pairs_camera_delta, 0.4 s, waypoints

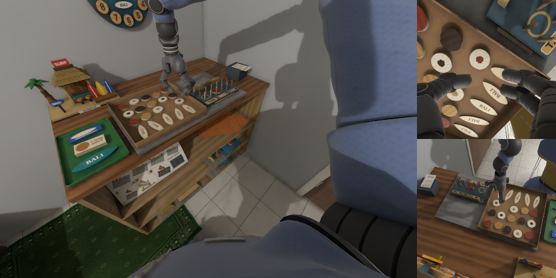R -149 -230 695, 0 66 75, 94 26 -23, 49, tips 0 -36 159, 15 35 160, -15 35 160. Base. Camera 455, 0 -67 -74

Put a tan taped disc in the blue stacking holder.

position x=-130 y=+77 z=-41 rotation rx=-0.3 ry=-1.1 rz=-0.7 thumb thumb_x=+0 thumb_y=+0 thumb_z=+0 index index_x=+0 index_y=+0 index_z=+0 middle middle_x=+0 middle_y=+0 middle_z=+0 | base forward=+0 left=+0 turn_left=+0.0
